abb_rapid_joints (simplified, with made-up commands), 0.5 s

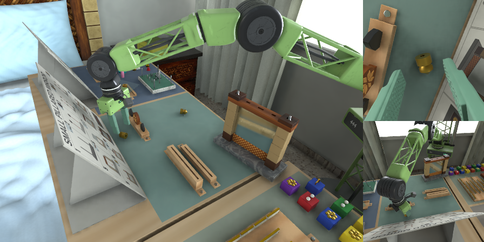R joints 1 66 47 4 75 26, 1120 -5 45, -13 7 -99, 47 88 0, 51. Torso joints 573. Base. Camera 957 686 585, -6 -80 -59, -100 4 4
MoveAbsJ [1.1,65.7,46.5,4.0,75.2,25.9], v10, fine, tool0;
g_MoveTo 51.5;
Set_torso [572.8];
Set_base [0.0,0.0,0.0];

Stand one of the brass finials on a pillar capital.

MoveAbsJ [1.0,66.5,48.5,4.2,72.5,25.8], v80, fine, tool0;
g_MoveTo 33.7;
Set_base [0.0,0.1,0.0];
